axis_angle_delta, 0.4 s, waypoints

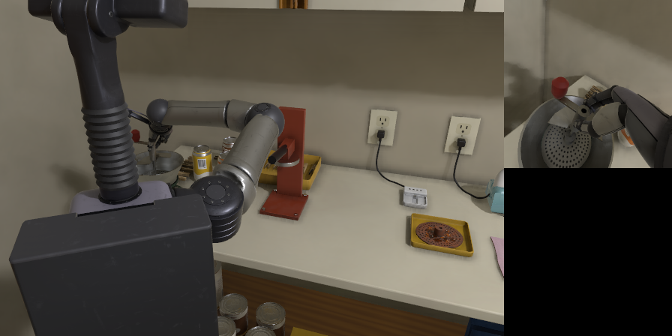R 608 -77 190, 28 39 -88, 85 -53 3, 14, tips 13 25 105, 20 52 105, 5 51 105, -9 36 47. Base. Camera -572 -48 671, 86 -25 -44, -28 -96 -2

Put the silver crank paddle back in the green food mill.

position: 0.0 0.0 -4.2; rotation: 0.88 0.46 0.13 0.3; gripper: 0.0; thumb: 0.1 1.7 -0.6; index: -0.2 -1.0 -0.3; middle: 0.0 -0.8 -0.4; ring: 0.0 0.0 0.0
